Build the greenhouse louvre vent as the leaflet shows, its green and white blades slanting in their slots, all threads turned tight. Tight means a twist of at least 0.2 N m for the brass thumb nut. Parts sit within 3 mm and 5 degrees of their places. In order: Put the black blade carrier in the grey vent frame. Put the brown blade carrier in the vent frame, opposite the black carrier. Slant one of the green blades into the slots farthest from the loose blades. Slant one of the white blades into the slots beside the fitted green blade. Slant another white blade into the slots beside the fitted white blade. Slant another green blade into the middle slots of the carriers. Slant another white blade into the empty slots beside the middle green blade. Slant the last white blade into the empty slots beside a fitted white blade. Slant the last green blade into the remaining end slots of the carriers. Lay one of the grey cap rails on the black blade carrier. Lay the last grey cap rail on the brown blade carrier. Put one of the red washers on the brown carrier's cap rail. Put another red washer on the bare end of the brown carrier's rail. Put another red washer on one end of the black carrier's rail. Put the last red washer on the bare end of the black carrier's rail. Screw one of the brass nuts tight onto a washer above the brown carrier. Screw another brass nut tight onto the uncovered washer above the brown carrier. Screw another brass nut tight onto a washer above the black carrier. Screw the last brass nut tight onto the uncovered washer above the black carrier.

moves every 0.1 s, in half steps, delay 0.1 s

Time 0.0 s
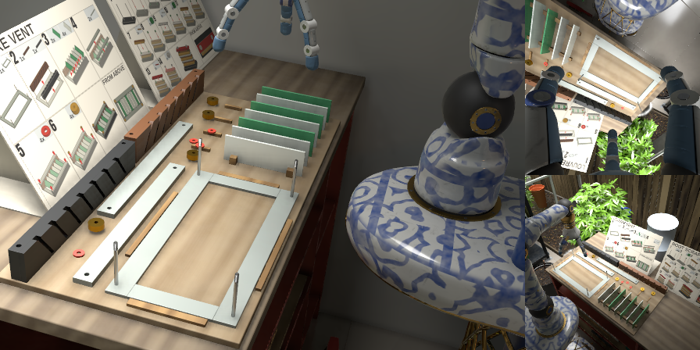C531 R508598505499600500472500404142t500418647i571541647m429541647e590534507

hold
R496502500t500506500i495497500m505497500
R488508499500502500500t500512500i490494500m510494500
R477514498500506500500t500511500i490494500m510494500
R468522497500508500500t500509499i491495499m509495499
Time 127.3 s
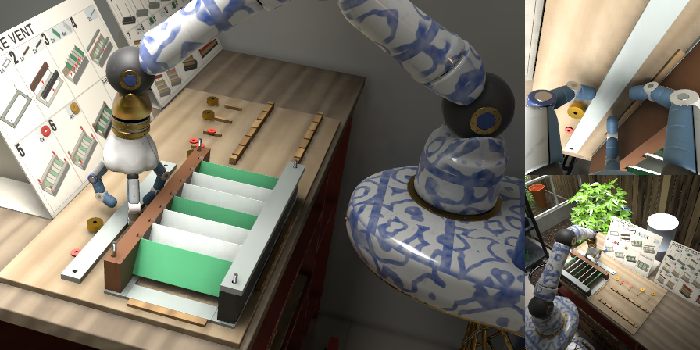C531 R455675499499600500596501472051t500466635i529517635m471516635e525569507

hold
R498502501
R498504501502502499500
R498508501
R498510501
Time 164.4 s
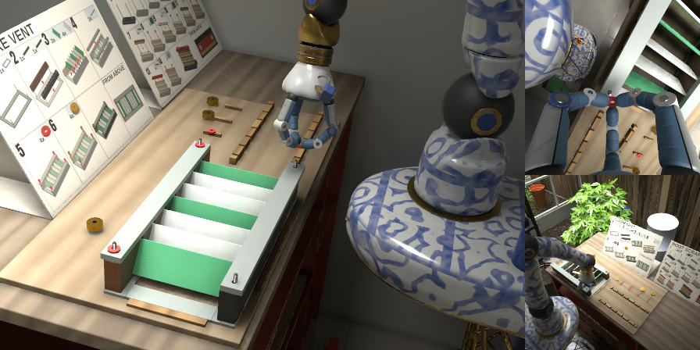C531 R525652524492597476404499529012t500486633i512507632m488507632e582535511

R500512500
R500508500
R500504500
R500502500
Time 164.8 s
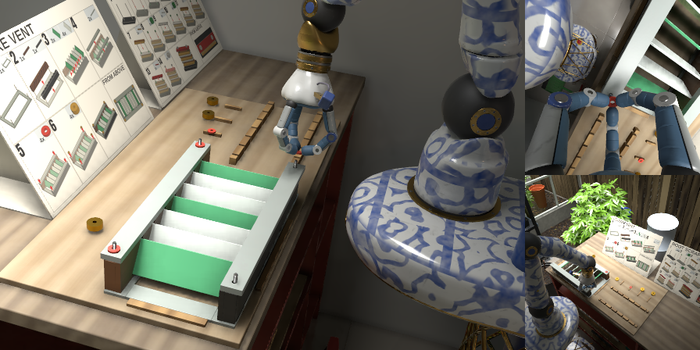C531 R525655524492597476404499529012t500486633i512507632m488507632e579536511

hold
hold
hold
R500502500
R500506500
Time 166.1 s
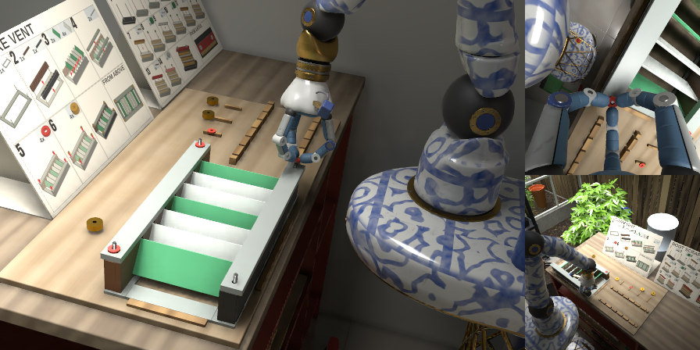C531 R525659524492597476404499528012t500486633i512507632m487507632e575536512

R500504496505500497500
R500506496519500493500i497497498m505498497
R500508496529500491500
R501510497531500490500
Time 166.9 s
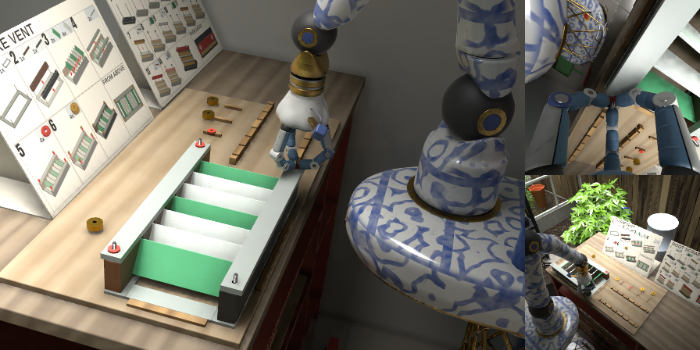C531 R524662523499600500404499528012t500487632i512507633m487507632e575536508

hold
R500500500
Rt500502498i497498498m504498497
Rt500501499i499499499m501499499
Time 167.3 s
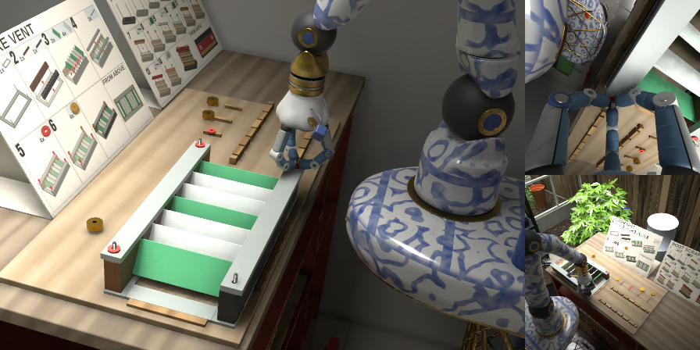C531 R525662524499600501404499528012t500487632i512506633m487507632e575536508

R500502500t500499500i501500500m499500500
Rt500498500i501501500m499501500
R500500500t500497500i502501500m498501500
R500496500t500496500i503502500m497502500
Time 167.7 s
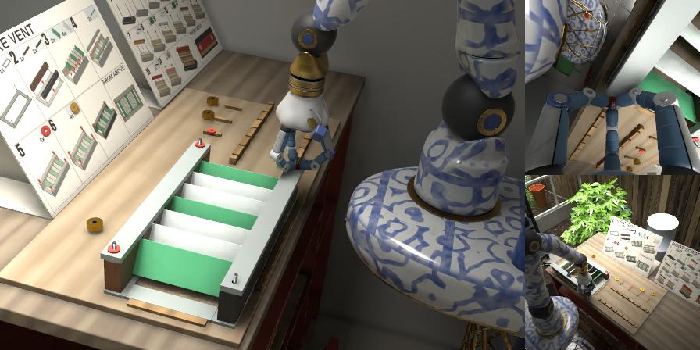C531 R525662524499600501404499528014t500485632i513507633m487507632e575536507

R500492500m498501500
R500488500m499501500
R500484500
R497474504
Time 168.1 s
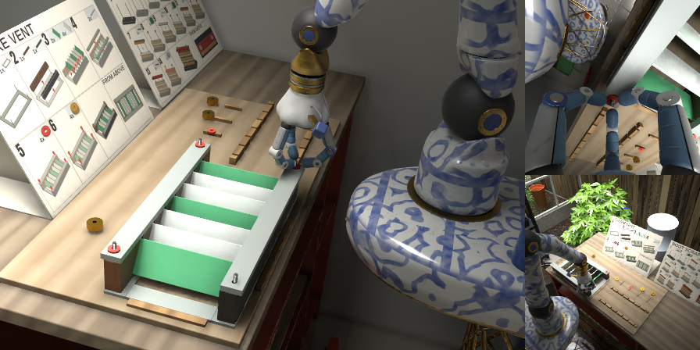C531 R525660524499600501404499528019t500482632i515508633m485508632e576536508

R492466512
R475470536
R456482562
R437500587
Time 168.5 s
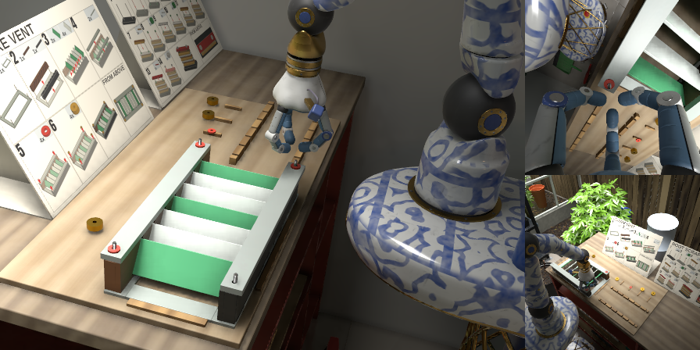C531 R521654529499600500404499528020t500482632i516508633m485509632e579535509

R428514602e398530508
R424522611e391540518
R422524611501500502500
R424526611
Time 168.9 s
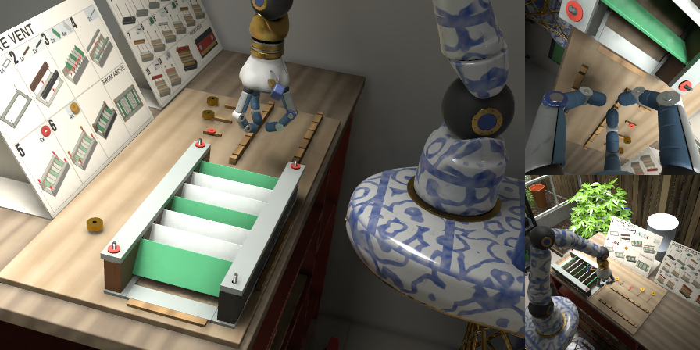C531 R506657550500600500404500528020t500482632i516508633m485509632e559541511

R424528611
R426532607
R431538598
R449546575
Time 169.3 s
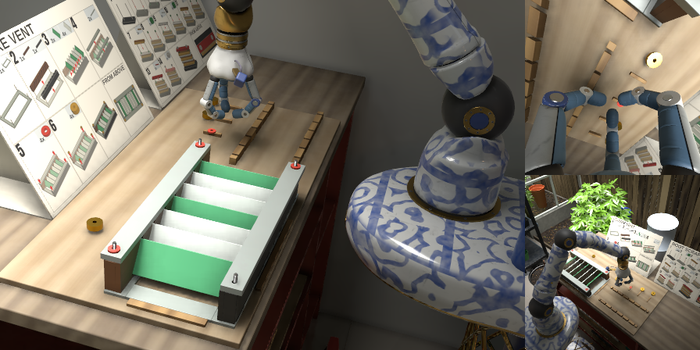C531 R491663573500600500404501528020t500482632i516508633m485509632e541554522

R468550546
R485540520
R495530504
R500520500
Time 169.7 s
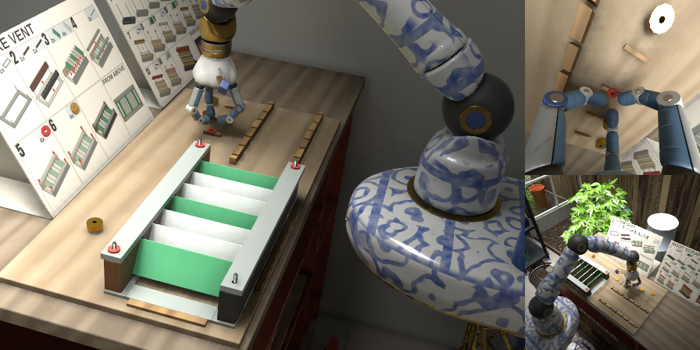C531 R485672581500600500404500527020t500482632i516508633m485509632e532565531

R500514500
R500508500
hold
hold
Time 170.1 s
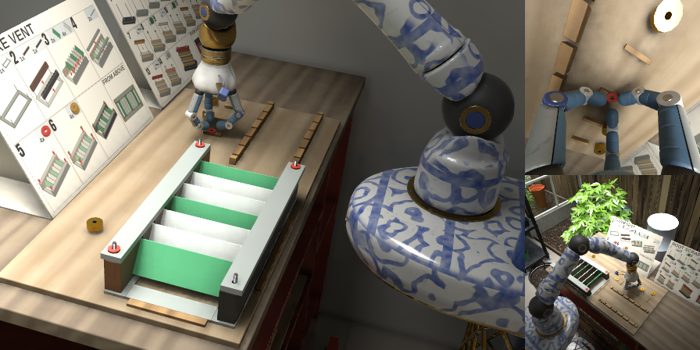C531 R485675581499600501404499528020t500482632i516508633m485509632e531567531

hold
R500500500
R500504500
R500506500
R500508500
R500508500
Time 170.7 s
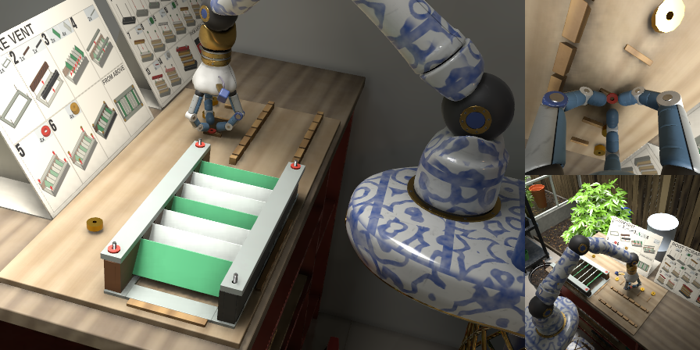C531 R485675581499600501404499528020t500482632i516508633m485509632e531567531

R500510500
R498510501
R500510500
R500506500
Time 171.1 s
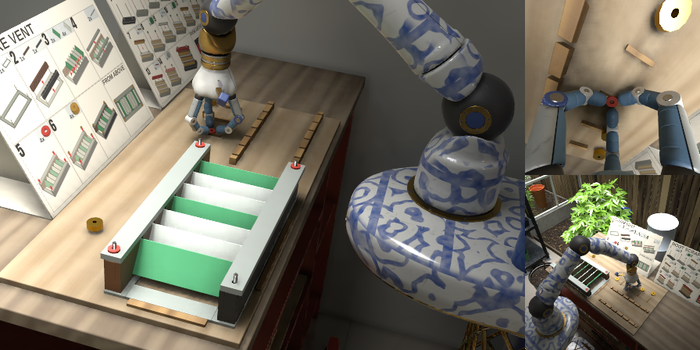C531 R484678581499600501404499527020t500482632i516508633m485509632e530568532

R500500500t500500501
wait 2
R500500500
Rt500499501
hold
Rt500501501i498500500m501500500
Rt500505500i495498500m504498500
hold
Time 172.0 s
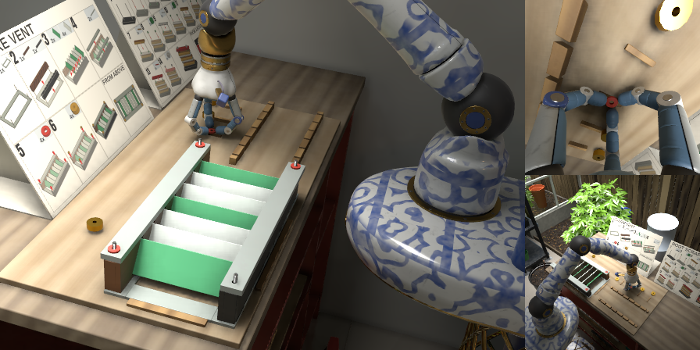C531 R484678581499600501404499528019t500482632i515509633m485509632e530568532

Rt500504500i496497500m504498500
Rt500499500i499499499m501500500
Rt500501498i497498497m503498497
Rt500503498i495497496m505497497
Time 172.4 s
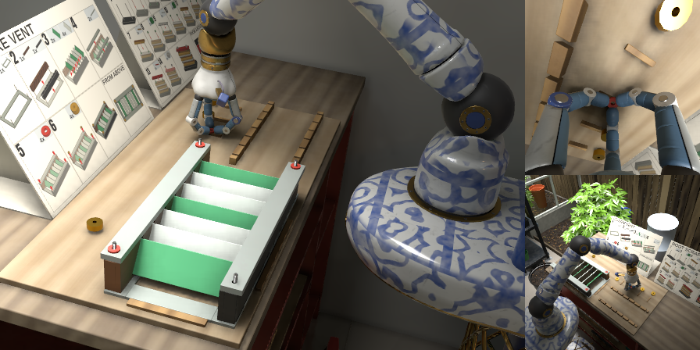C531 R484678581499600501404499528013t500486633i512507633m487507633e530568532

Rm504498497
Rt500503499
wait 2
R500498500
R500496500
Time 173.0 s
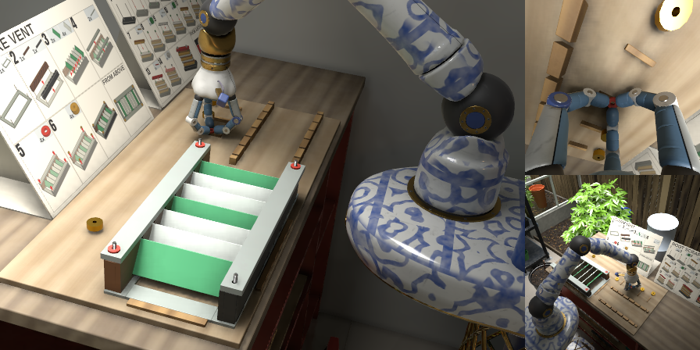C531 R484678581499600501404499528012t500486632i512507632m487507632e530568532

R500490500
R500486500
R500482500
R501478497
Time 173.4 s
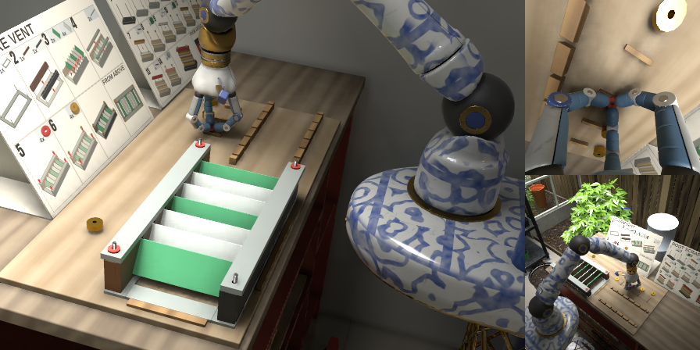C531 R484676581499600501404499528012t500486632i512507632m487507632e531567532

R501466493
R502452481502502499500
R505442449i496498498
R510444414504500498500
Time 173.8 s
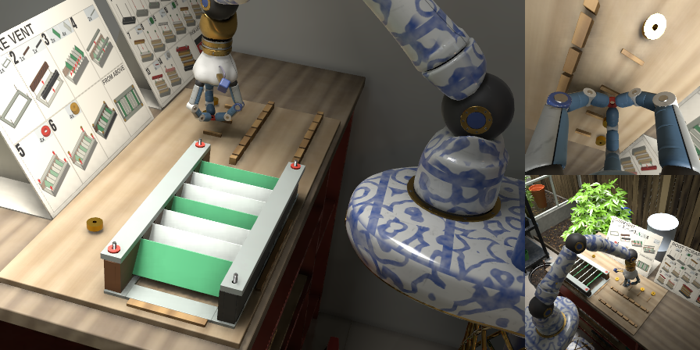C531 R485667578499600502404499528012t500486632i512507632m487507632e533563529

R513456386505500497500
R515470372507500497500
R515480367507500497500
R515482367505500496500
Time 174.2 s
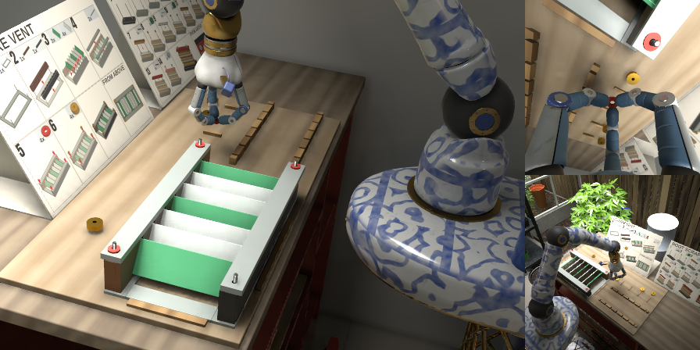C531 R487659554500600506404498528012t500486632i512506633m488507632e542552514

R514482363505500496500
R515484365506500495500e539480433
R515484365507500497500e538484436
R515484365505500497500
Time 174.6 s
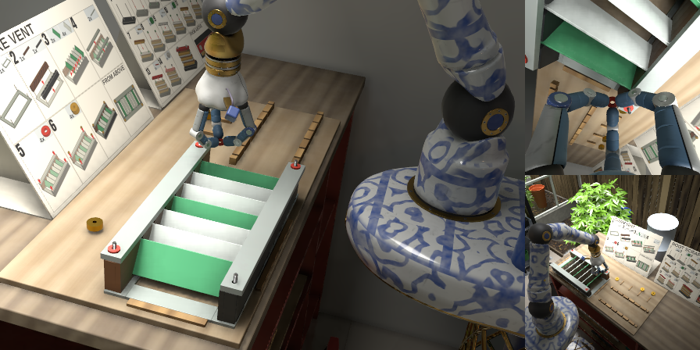C531 R490656526502599511404499528012t500486632i512506633m488507632e551546500

R514484370505500497500
R515484367505500497500m503497498
R515484367505500497500
R515482365505500496500
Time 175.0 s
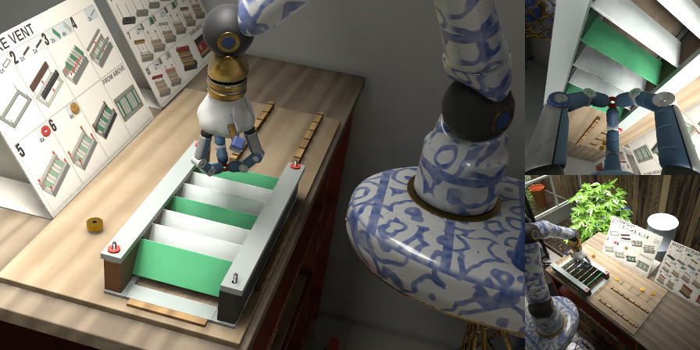C531 R494652498503599515404498528012t500486632i511506633m488507632e558544489

R513482366505500496500
R515484365507500497500
R515486367505500497500
R514488368505500497500e502526437
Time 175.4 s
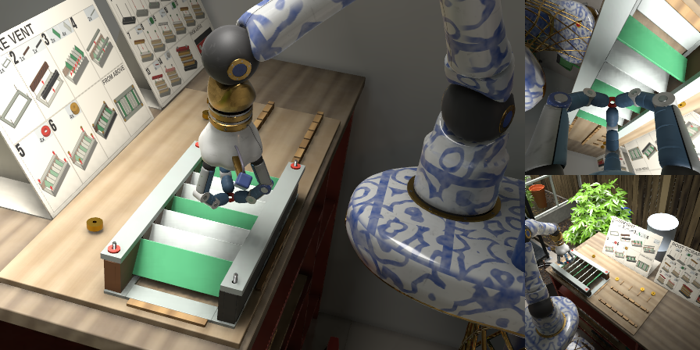C531 R497649470505598520404499528012t500486632i511507632m487507632e561546479

R512494373505500497500e498534435
R512504384505500497500
R510518418
R506530451500500500500
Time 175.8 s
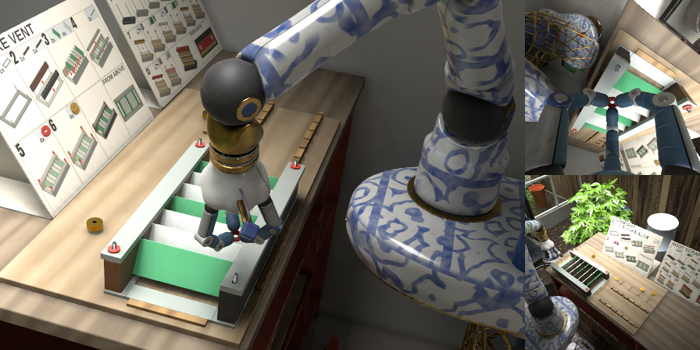C531 R500648444506597524404499528012t500486632i511507632m487507632e561552466

R501530479
R499522494
R498514501
R499512503
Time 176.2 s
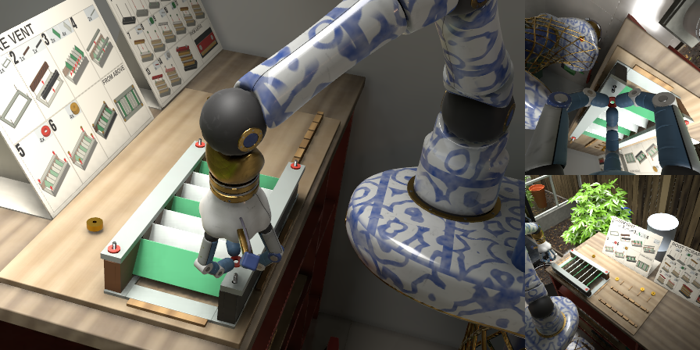C531 R500654440506597524404499528012t500486632i511507632m487507632e559556461

R501508502
R501504502
R500502500
hold
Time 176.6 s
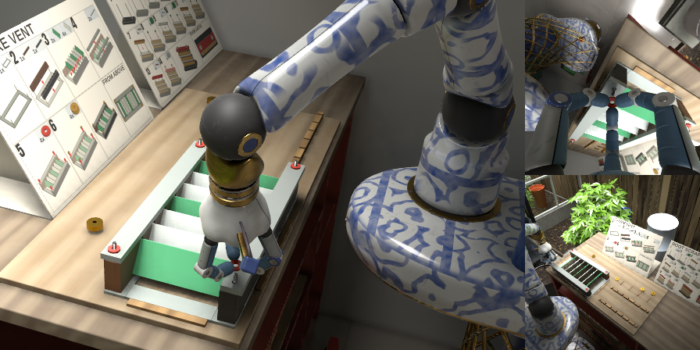C531 R500655440506597524404499528012t500486632i511507632m487507632e559557461

R500500500
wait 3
R500502500
R503506501
R503510501502500499500
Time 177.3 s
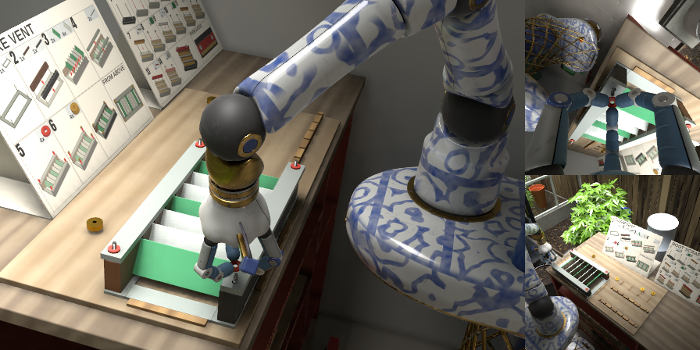C531 R500655440506597524404499528012t500486632i511507632m487507632e559557461

R502510499
R500510500
R500508500
R501508502t500503497i497498498m504497497
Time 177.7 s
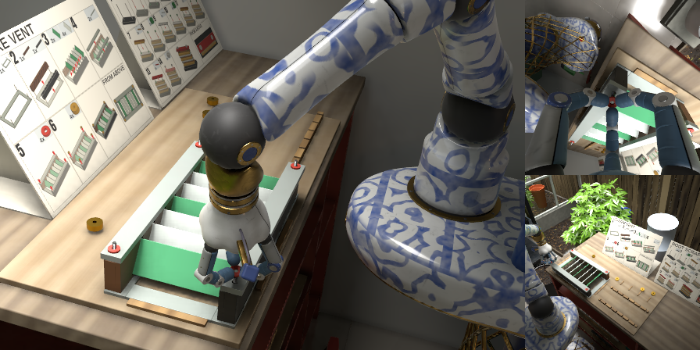C531 R500658440507597525404499528012t500486632i511507632m487507632e558558460

hold
R501502502
R501502502
R502502504494500501500
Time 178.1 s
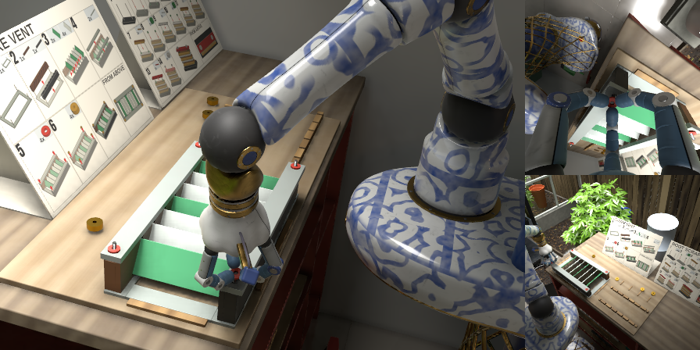C531 R500659440507597525404499528012t500486632i511507632m487507632e558558460

R502504504480500505500
R502506504469500510500
R501510502467500511500
R501510502473500508500
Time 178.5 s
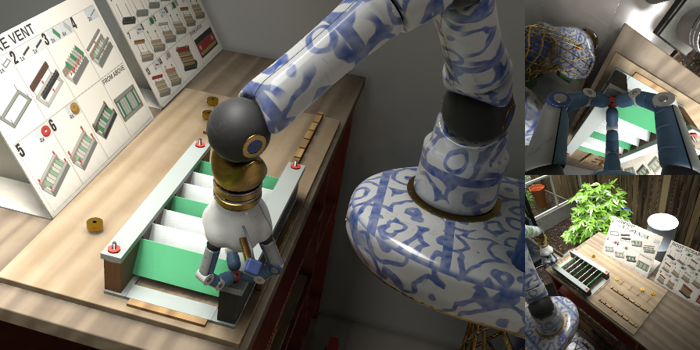C531 R501660440503599513404499528012t500486632i511507633m487507632e559554465

R501506502482500504500
hold
R500498500498500501500
hold
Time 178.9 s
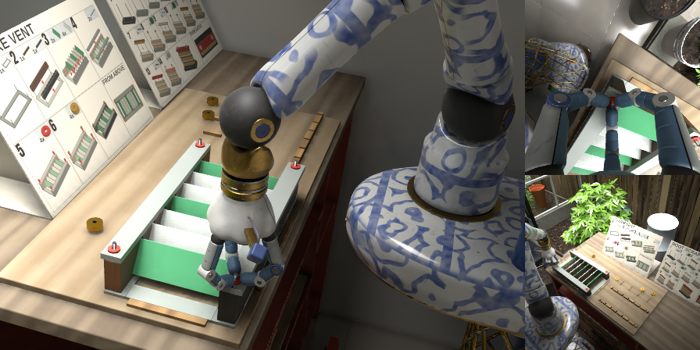C531 R500661440499600499404500529012t500486632i511507633m487506632e560551470

Rt500502499i498498499m503498498
R500502500t500501500i499499500m501499500
Rt500499500i501500500m499500500
Rt500498500i501501500m499501500
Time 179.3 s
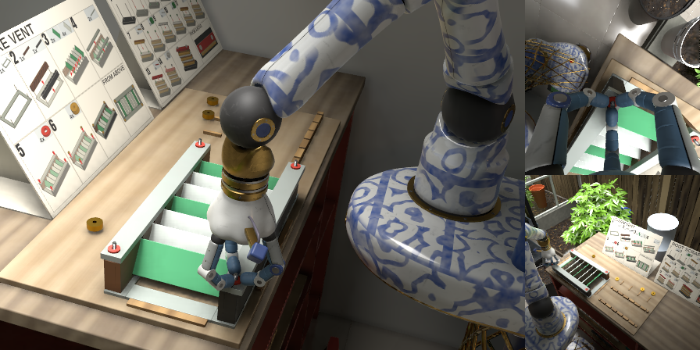C531 R500661440499600500404499528012t500486632i511507633m487506632e560551470

Rt500497500i502502500m498501500
R500496500t500494500i506504500m495503500
R500494500t500494500i507504499m494504500
R500488500t500495501i506503500
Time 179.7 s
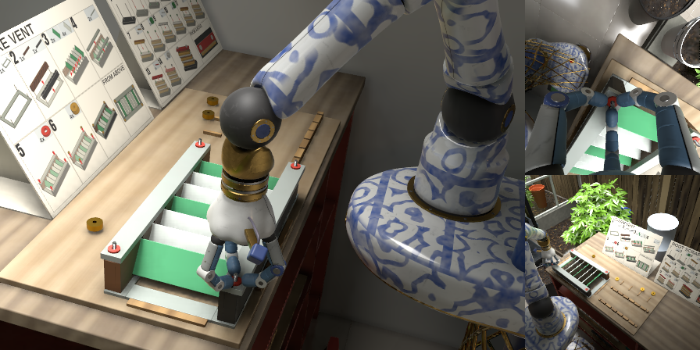C531 R500661440499600500404499528017t500483632i514508633m485507632e560551470

R499484503500498500500
R495472504500494500500
R489464510500486500500m500501500
R466466527500460500500
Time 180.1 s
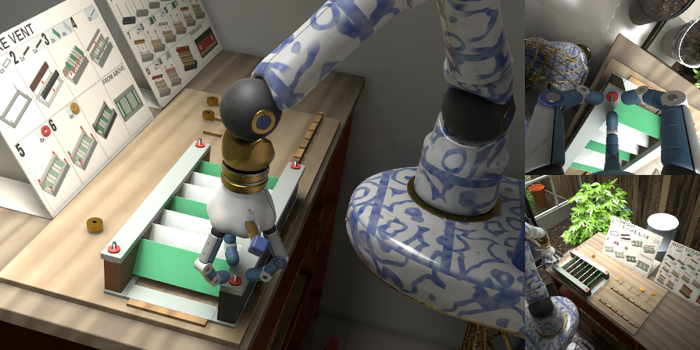C531 R500658440499600500404499526029t500478633i519511633m480511632e561549472

R444478546502430499500
R422492565502406499500
R411502574500390500500
R408508578498384501500e435526537
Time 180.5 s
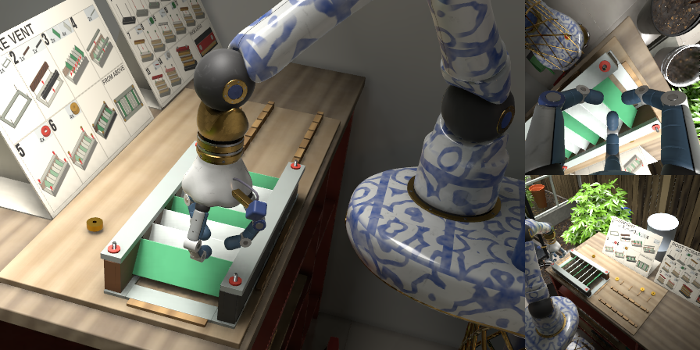C531 R489653449499600500402499482029t500478633i519511633m481511632e555550477

R407512576498384501500
R406514577501382502500
R407514579501382502500
R407514579501382502500
